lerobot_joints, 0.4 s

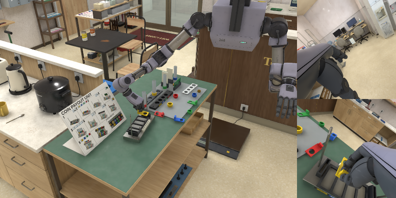R joints 18 40 61 71 -103 -104, 374 -505 126, -12 -1 -99, -2 100 0, 4, tips 15 37 124, 21 56 126, 5 56 125, -12 43 56, -28 40 51. L joints 0 12 138 7 -80 11, 470 293 367, 34 -4 -94, -94 -3 -33, 96, tips 15 12 123, 26 -105 124, 5 -106 125, -16 -106 122, -40 -102 103. Torso joints 669. Base. Camera 1667 139 1116, -77 -34 -53, -39 92 -3
{"right_j1.pos": 17.8, "right_j2.pos": 40.2, "right_j3.pos": 61.4, "right_j4.pos": 71.3, "right_j5.pos": -103.2, "right_j6.pos": -104.3, "right_grip.pos": 4, "right_thumb_x.pos": 15.3, "right_thumb_y.pos": 37.0, "right_thumb_z.pos": 124.1, "right_index_x.pos": 21.2, "right_index_y.pos": 55.9, "right_index_z.pos": 126.0, "right_middle_x.pos": 5.0, "right_middle_y.pos": 56.0, "right_middle_z.pos": 125.0, "right_ring_x.pos": -11.8, "right_ring_y.pos": 42.7, "right_ring_z.pos": 55.6, "right_little_x.pos": -27.7, "right_little_y.pos": 40.1, "right_little_z.pos": 50.9, "left_j1.pos": 0.0, "left_j2.pos": 11.8, "left_j3.pos": 137.7, "left_j4.pos": 7.3, "left_j5.pos": -80.5, "left_j6.pos": 11.1, "left_grip.pos": 100, "left_thumb_x.pos": 15.0, "left_thumb_y.pos": 12.0, "left_thumb_z.pos": 123.1, "left_index_x.pos": 25.9, "left_index_y.pos": -105.4, "left_index_z.pos": 124.4, "left_middle_x.pos": 5.0, "left_middle_y.pos": -106.2, "left_middle_z.pos": 125.3, "left_ring_x.pos": -16.1, "left_ring_y.pos": -106.3, "left_ring_z.pos": 121.7, "left_little_x.pos": -39.7, "left_little_y.pos": -102.0, "left_little_z.pos": 103.2, "t1.pos": 668.6, "forward.pos": 0.0, "left.pos": 0.0, "turn_left.pos": 0.0}

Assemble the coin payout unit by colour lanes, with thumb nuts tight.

{"right_j1.pos": 21.4, "right_j2.pos": 38.8, "right_j3.pos": 47.2, "right_j4.pos": 66.5, "right_j5.pos": -100.0, "right_j6.pos": -115.0, "right_grip.pos": 0, "right_thumb_x.pos": 19.4, "right_thumb_y.pos": 64.1, "right_thumb_z.pos": 112.0, "right_index_x.pos": 19.7, "right_index_y.pos": 37.5, "right_index_z.pos": 117.8, "right_middle_x.pos": 5.0, "right_middle_y.pos": 44.0, "right_middle_z.pos": 119.0, "right_ring_x.pos": -11.6, "right_ring_y.pos": 42.4, "right_ring_z.pos": 56.0, "right_little_x.pos": -27.4, "right_little_y.pos": 39.8, "right_little_z.pos": 51.1, "left_j1.pos": 0.0, "left_j2.pos": 11.5, "left_j3.pos": 137.7, "left_j4.pos": 7.1, "left_j5.pos": -80.5, "left_j6.pos": 10.9, "left_grip.pos": 100, "left_thumb_x.pos": 15.0, "left_thumb_y.pos": 11.9, "left_thumb_z.pos": 123.1, "left_index_x.pos": 25.9, "left_index_y.pos": -105.4, "left_index_z.pos": 124.4, "left_middle_x.pos": 5.0, "left_middle_y.pos": -106.2, "left_middle_z.pos": 125.3, "left_ring_x.pos": -16.1, "left_ring_y.pos": -106.3, "left_ring_z.pos": 121.7, "left_little_x.pos": -39.7, "left_little_y.pos": -102.0, "left_little_z.pos": 103.2, "t1.pos": 668.6, "forward.pos": -0.1, "left.pos": 0.3, "turn_left.pos": 0.0}
